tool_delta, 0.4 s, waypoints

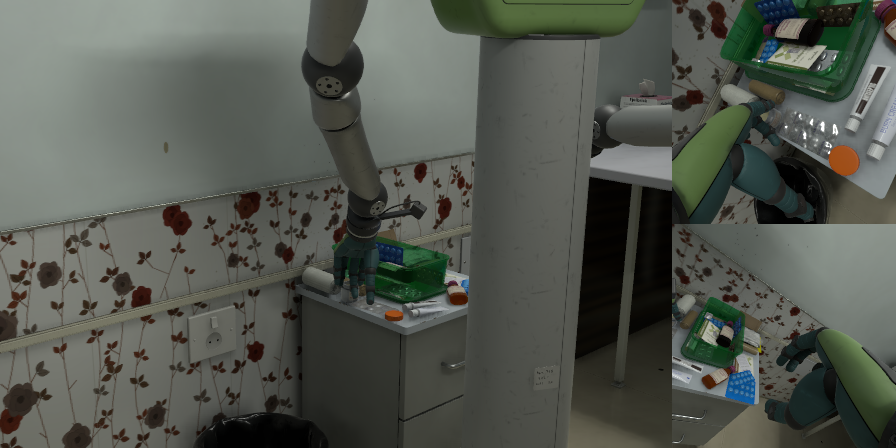R 367 352 1618, -17 93 33, -42 -37 83, 44, tips 15 17 124, 23 76 125, 6 76 125, -10 40 66, -21 39 60. L 58 565 1637, 1 98 -17, 17 -17 -97, 96, tips 15 12 123, 25 -132 109, 4 -81 125, -16 -133 109, -28 -104 102. Camera 607, 0 25 97, 100 -1 0

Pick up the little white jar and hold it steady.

R499500501t500501500i500500500m500500500r499500500l500500500 L500500498500500499500t500500500i499498498m500500500r502496496
